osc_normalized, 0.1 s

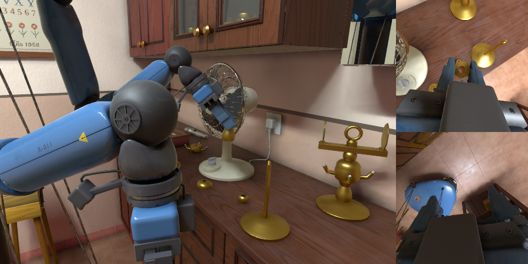R 384 -355 114, 8 -7 -99, 3 -100 7, 94. L 563 51 234, 62 -20 -76, -30 -96 1, 28. Base. Camera 392 -633 389, 12 96 -25, 99 -12 0

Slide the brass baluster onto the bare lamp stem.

[0.000, 0.000, 0.000, 0.000, 0.000, 0.000, -1.00, 0.078, -0.130, 0.005, -0.002, -0.009, -0.079, 0.99, 0.000, 0.000, 0.000]
